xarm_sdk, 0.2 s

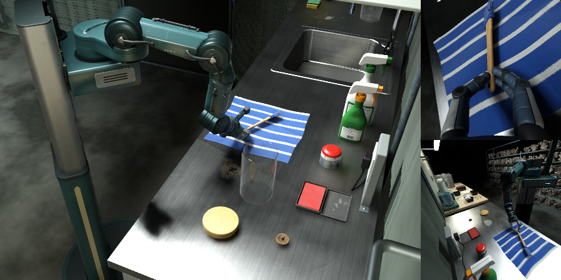R 482 -136 25, 66 40 -63, 29 -92 -28, 2, tips 0 -7 122, 10 8 123, -10 9 123. Camera -55 -1186 918, 29 73 -62, 93 -37 0
arm.set_servo_cartesian([482.2, -136.3, 24.9, -156.2, -46.3, -0.4])
arm.set_gripper_position(13)
arm.move_thumb(0.0, -7.5, 121.8)
arm.move_index(9.7, 8.0, 122.5)
arm.move_middle(-9.7, 9.0, 122.6)

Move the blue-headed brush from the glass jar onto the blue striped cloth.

arm.set_servo_cartesian([481.8, -136.5, 28.7, -156.2, -46.3, -0.4])
arm.set_gripper_position(21)
arm.move_thumb(0.0, -9.0, 121.8)
arm.move_index(9.7, 9.6, 122.5)
arm.move_middle(-9.7, 10.5, 122.7)
